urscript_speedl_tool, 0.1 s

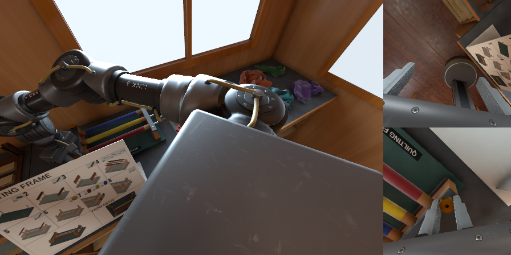R -483 573 276, -1 100 0, -9 0 -100, 23. L -585 287 -161, 0 100 0, 44 0 90, 110. Base. Head -64 53. Camera 704, 0 79 61, 100 0 0

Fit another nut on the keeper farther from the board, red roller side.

speedl(in_tool([0.000, 0.000, 0.000, 0.00, 0.00, 0.00]), a=5) # right
rq_move(169) # right
speedl(in_tool([0.000, 0.000, 0.000, 0.00, 0.00, 0.00]), a=5) # left
rq_move(0) # left
set_base([0.000, 0.000, 0.00])
set_head([0.00, 0.00])
